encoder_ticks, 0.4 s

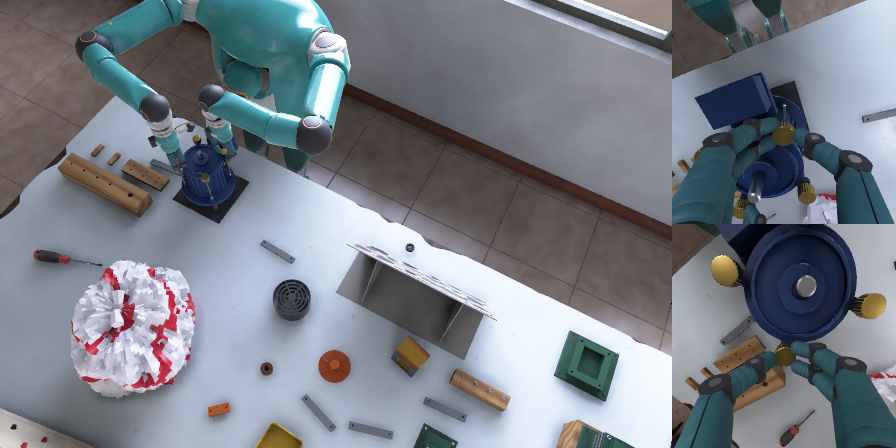R joints 96 43 -68 100 -88 94 -163, 444 -53 206, 0 -1 -100, 49 87 -1, 15, tips 0 -17 145, 12 15 146, -12 15 146. L joints 105 49 -80 122 -82 81 163, 342 50 203, 0 -2 -100, 37 93 -2, 15, tips 0 18 145, 12 -13 146, -12 -15 146. Torso joints 468. Base. Camera 1022 741 1529, -42 -19 -89, -48 88 4
3136,2537,1276,3190,1046,3120,194,15,0,-17,145,12,15,146,-12,15,146,3246,2607,1142,3439,1117,2969,3904,15,0,18,145,12,-13,146,-12,-15,146,468,0,0,2048

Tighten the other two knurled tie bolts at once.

3149,2541,1261,3192,1054,3106,755,0,0,1,138,12,3,141,-12,4,142,3230,2608,1164,3441,1110,2984,3350,0,0,6,140,12,-5,143,-12,-7,143,468,0,0,2048
